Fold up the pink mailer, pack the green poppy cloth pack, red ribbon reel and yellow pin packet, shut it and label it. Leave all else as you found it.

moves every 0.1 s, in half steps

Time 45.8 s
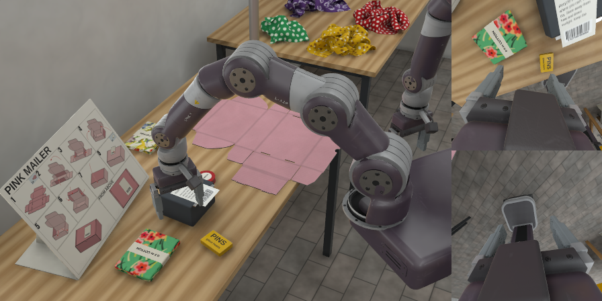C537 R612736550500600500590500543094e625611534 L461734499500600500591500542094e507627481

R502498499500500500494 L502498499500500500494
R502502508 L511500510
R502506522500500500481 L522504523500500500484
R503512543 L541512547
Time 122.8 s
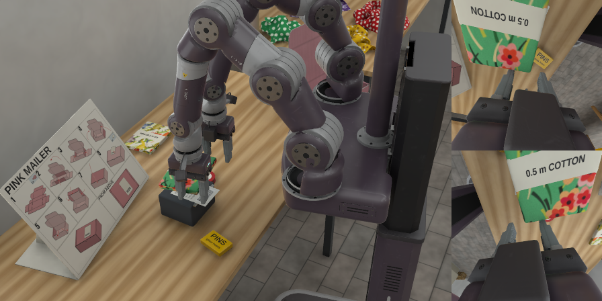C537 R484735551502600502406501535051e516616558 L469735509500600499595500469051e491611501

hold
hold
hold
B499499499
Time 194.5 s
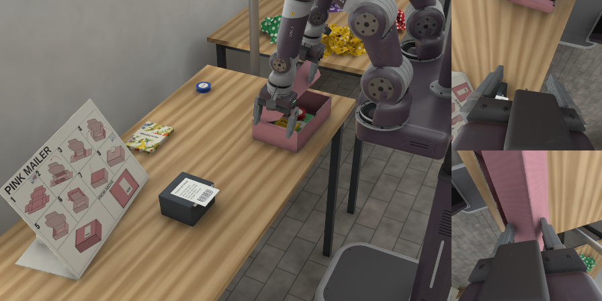C537 R550726643485598509417483553056e589607632 L523729575488599507587514452094e551606560

R522544488499498496503
R520550489502498501500
R514544492506500509500e521546486 Le498500501
R513540495507500513500
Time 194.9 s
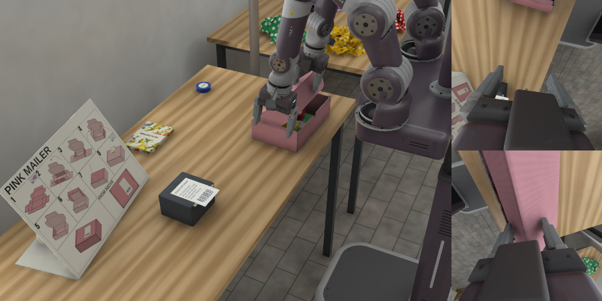C537 R553735641483598511417480552060e589614631 L523729575488599507587514452094e551606560

R511536495508500514500
R512534497507500513495
R515532496
R517530494502500499497
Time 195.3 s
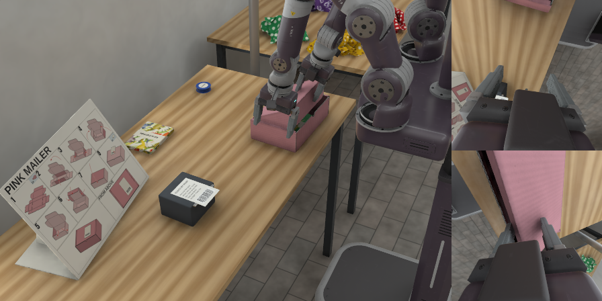C537 R555741640475595515419470550057e601624627 L523728574488599507587514452094e551606560

R515530494
R516526492497500495500
R518520491491500488500
R522516488486500479514 L502498499
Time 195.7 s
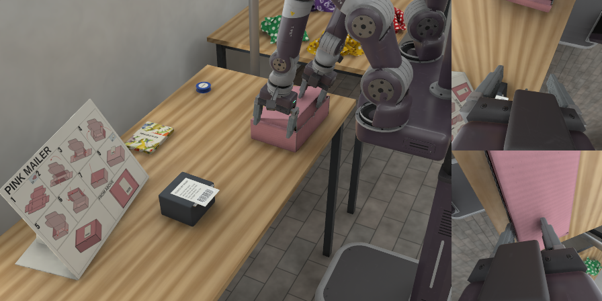C537 R557746638477596514418472551056e599627627 L523729575488599507587514452094e551606560

R520516489485500475500
R513516493486500477521
R509516496489500480500
R508518498492500486500
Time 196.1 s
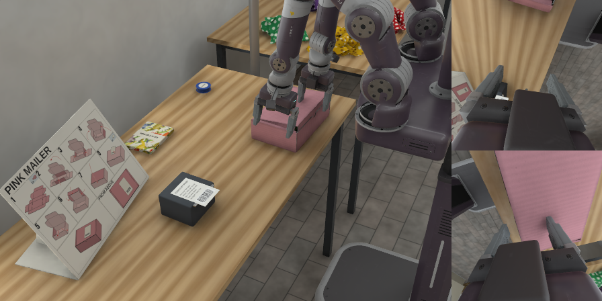C537 R560750637494600504415493553080e579624632 L523729575488599507587514452094e551606560

R508520498
R506516498
R506508498
R504504499
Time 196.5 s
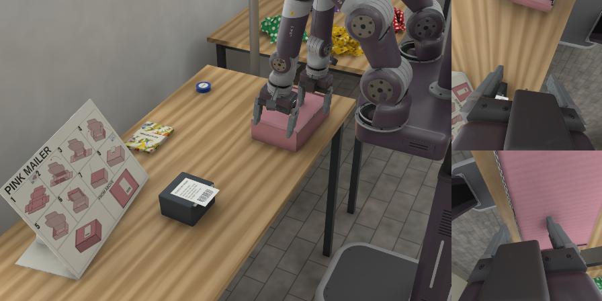C537 R560753636496600502415496553080e575626633 L523728574488599507587514452094e551606560

hold
hold
R502488499 L486504487501500502500
R502470501498502499500 L473508474503500505497
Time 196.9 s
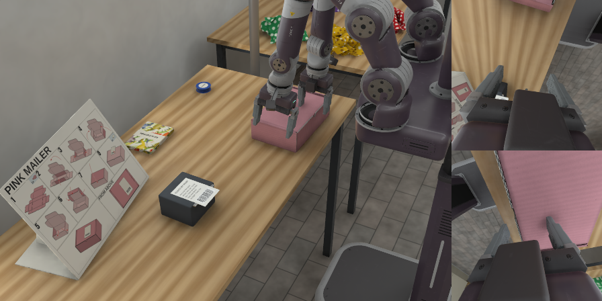C537 R560752636496600503415496553080e575625633 L523729574488599507587514452094e550606560

R506458509 L459510461504500507500
R513454517500500500500 L451512453506502507500
R517452527502500501505 L444516444506502509497
R530458552503498503500 L434520435507500511500
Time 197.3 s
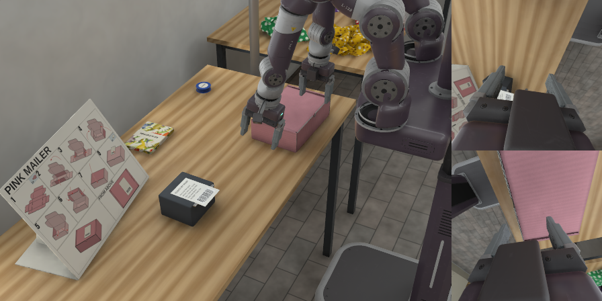C537 R562742640496600503416495553083e578616636 L511732564483598510585520452088e550612551

R543464578503496503505 L419522426505500513497
R546466591503496505500 L410524422506502515500
R543466586503496505503 L416522424506502515497
R531474562 L442514443
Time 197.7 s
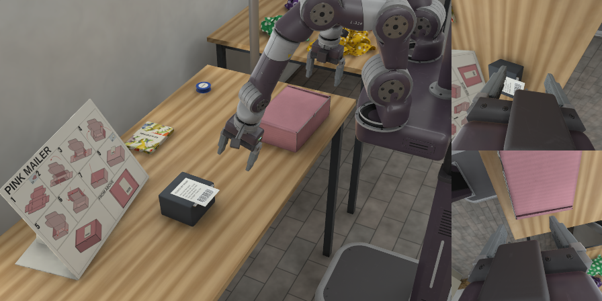C537 R569736655492600504414492551091e589610648 L496737551475596515583529452082e547624540

R520482536502498501500 L466508463502500508500e495530483
R511488526 L476506477e505528488
R513490526503500503500 L478506479502500506500e504528491
R513488526 L476504479e497522490
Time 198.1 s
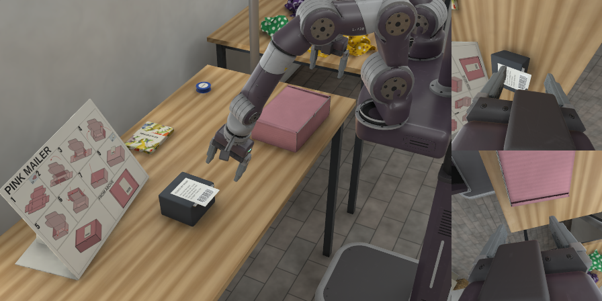C537 R573733663491599505414490550091e593607652 L488739543471594517582534453082e546630536

R514490523502498501500e522496505 L478506477501500504500e497524488
R512490524e522498507 L478504477501500504500
R516488529502498501500e527496508 L467508469502500506500
R520482538502498501503e518494506 L452510459502500508497e486540477
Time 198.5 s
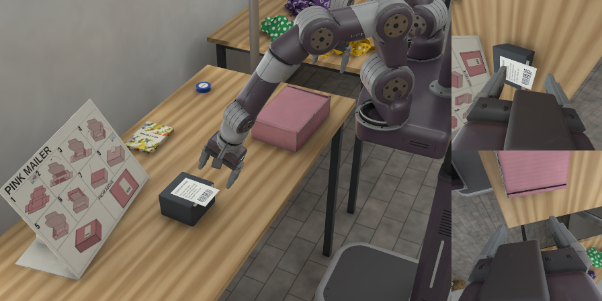C537 R576731669489599506413487548091e598606654 L481741537468593519580537453082e545635533

R520484538e528492513 L459512461504500507500
R515490527501500502500 L475506474
R511496512 L488502487501500504500
R507498504
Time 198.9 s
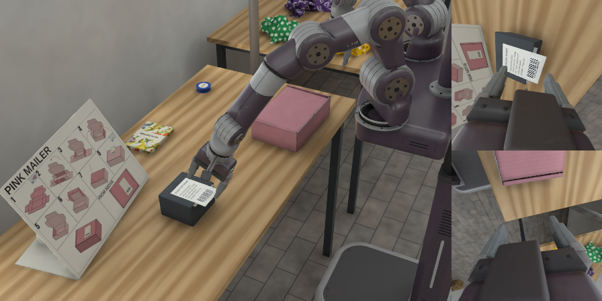C537 R579728675488599507414486548091e602605656 L474743531465591521579540454079e542641530

hold
hold
hold
hold
R502500499
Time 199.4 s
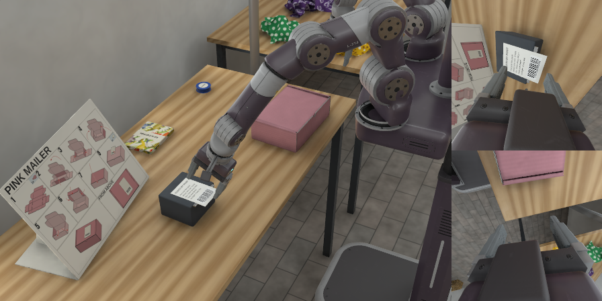C537 R579728675488599507413486548094e602605656 L474743531465591521579541454079e543641530

hold
L500508500
L497524503e496526501
L493536506e493538504
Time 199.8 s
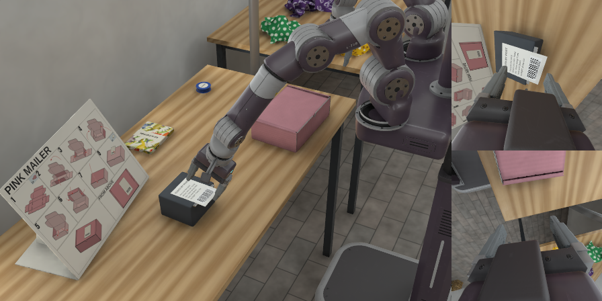C537 R579728675488599507413486548094e602605656 L474745531465591521579541454079e542644530

L490538509
L489532507
L493522506
L495502505e499512504
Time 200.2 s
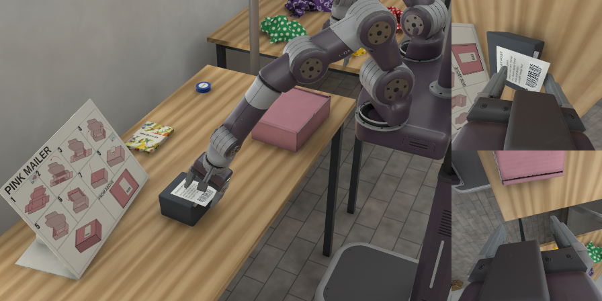C537 R579728675488599507413486548094e602605656 L471753533465591521579541454079e539650530

L495484505e505500505
L495476503e505492505
L499476502500498500496
L500478500
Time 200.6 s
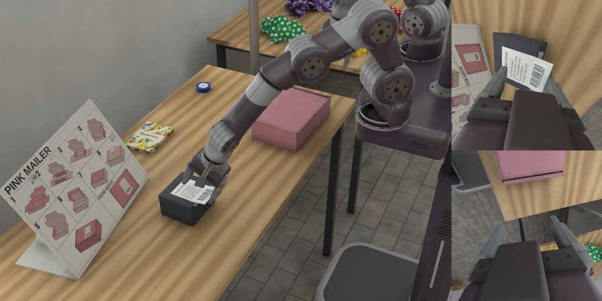C537 R579728675488599507413486548094e602605656 L470749534465591521579541454077e540649531

L505482497500500500478
L507488496
L507496496500500500474
L511500495
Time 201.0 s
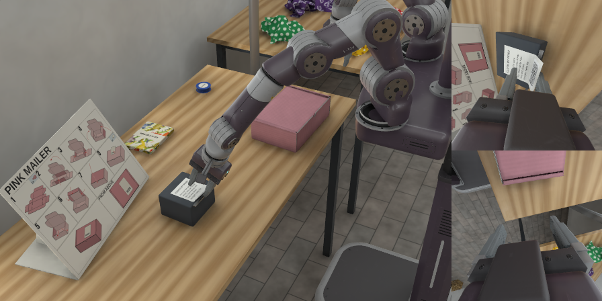C537 R579728675488599507413486548094e602605656 L471747533465591520579540454028e541647531

L514504492
hold
hold
L502498499
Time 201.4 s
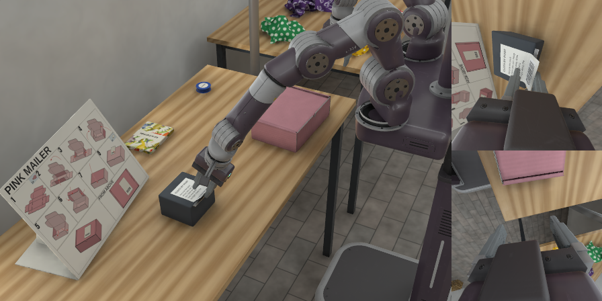C537 R579728675488599507413486548094e602605656 L473748532465591520579541454028e542647530

L504500501500500500472
hold
L502498499
hold
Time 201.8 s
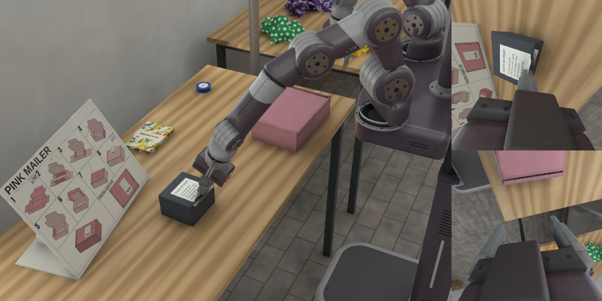C537 R579728675488599507413486548094e602605656 L473748532465591520579540454000e543647531

L498494501
L493482504
L482468511
L472456518501500502500
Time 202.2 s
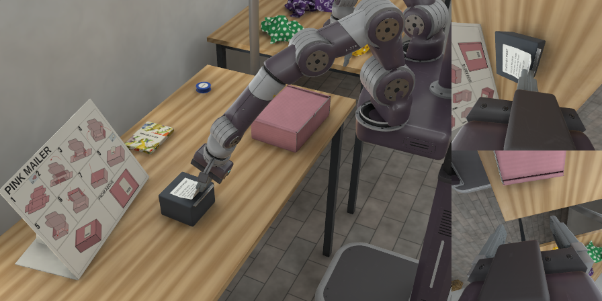C537 R579728675488599507413486548094e602605656 L471745533465592520579540454000e542645531

L470450520
L468442519
L473434517
L482424511
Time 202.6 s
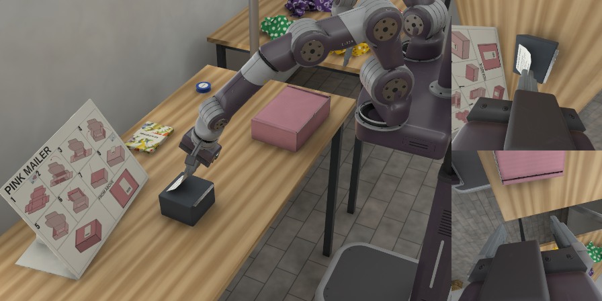C537 R579728675488599507413486548094e602605656 L464733537465591520579540454000e541640533

L491424506
L499444502
L500468500
L500484500
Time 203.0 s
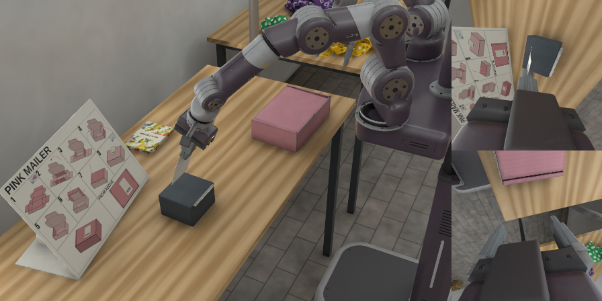C537 R579728675488599507413486548094e602605656 L463721538465591520579541454000e543633534

hold
hold
L517498518
L533498541501500502500
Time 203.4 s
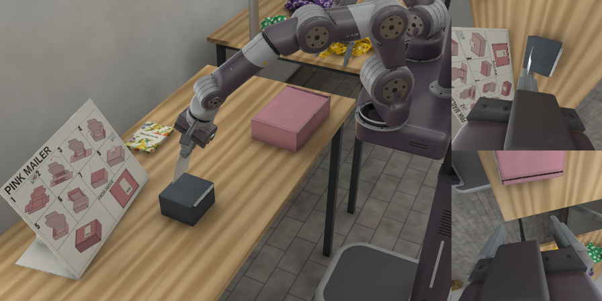C537 R579728675488599507413486548094e602605656 L464721539465591521579541454000e544633535

L551494569
L567494592502502501500
L576494604502502501500
L577494608503502503500e543458540
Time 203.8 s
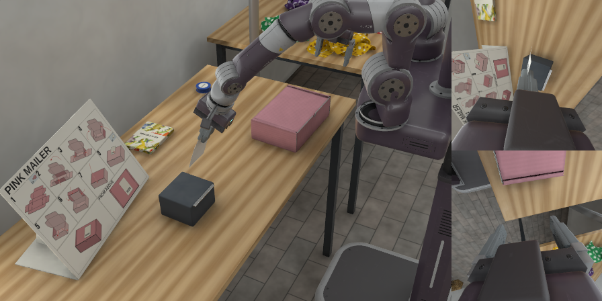C537 R579728675488599507413486548094e602605656 L476720557463591521578542454000e554627542

L578496612e527446542
L580498609502502501500e518446545
L580498609502502501500e516456545
L580498609504502501500e514460552
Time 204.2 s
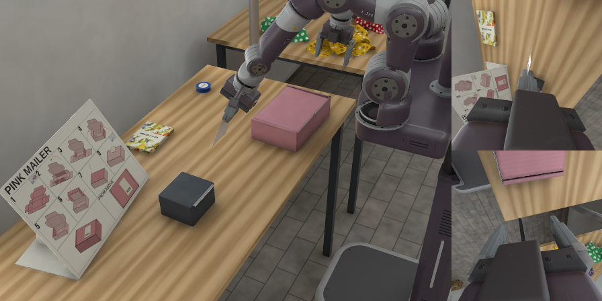C537 R579728675488599507413486548094e602605656 L493720580461590522577545454000e559616551

L583498613504504501500e498456565
Re501500502 L581496615504504501500e490456581
L579498614
L579498614504502501500
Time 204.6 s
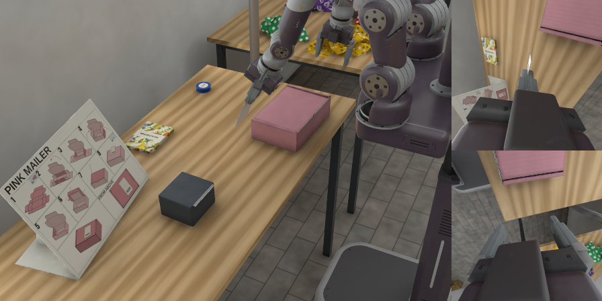C537 R579728675488599507413486548094e602605657 L507720600460589524575546453000e558608568

L581496613505502503500
L582494611
L580496611502502501500
L578498612502504501500
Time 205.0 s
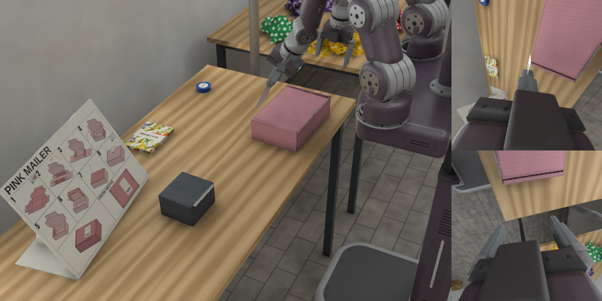C537 R579728675488599507413486548094e602605656 L526720626458588525574548453000e566607583

L572498601504504501500
L561496585504502501500
L544496559
L528498536
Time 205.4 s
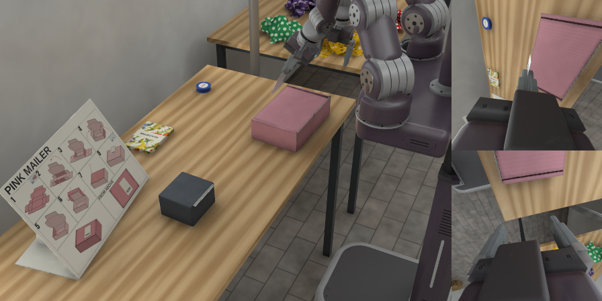C537 R579728676488599507413486548094e602605656 L538720644458587526573550453000e574611593

L512498515
hold
hold
hold
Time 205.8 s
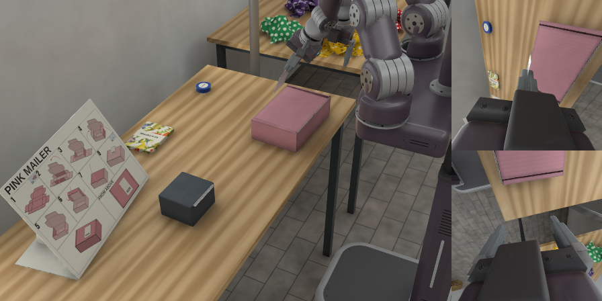C537 R579728675488599507413486548094e602605656 L540720646458587527573550453000e575611593

hold
hold
L499498498
L499498496
L499498496
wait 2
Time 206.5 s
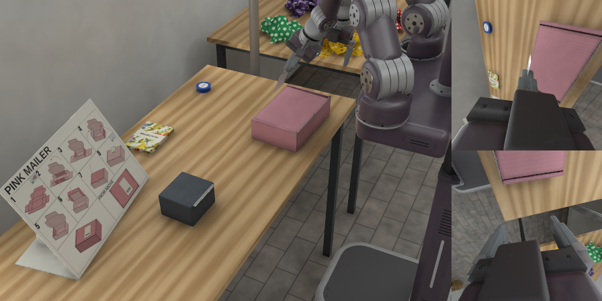C537 R579728675488599507413486548094e602605656 L539720646458587527573550453000e575611593

L508512492
L517528485
L524542479499500498500
L531550477497500497500
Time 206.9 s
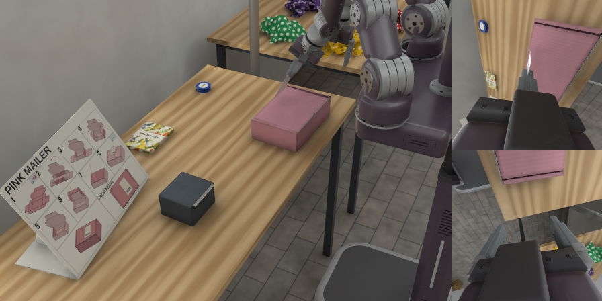C537 R579728675488599507413486548094e602605656 L542725644458587527573549453000e575614596

L535554475497500495500
L536554472496500493500
L538550472496500491500
L535546475496500491500
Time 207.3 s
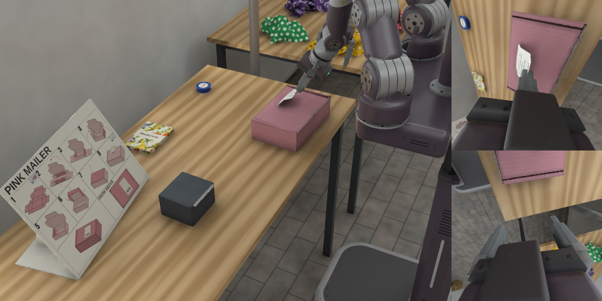C537 R579728675488599507413486548094e602605657 L550737639462590524575545452000e577620600

L524538481496500493500
L513530488
L503522495
L496518501
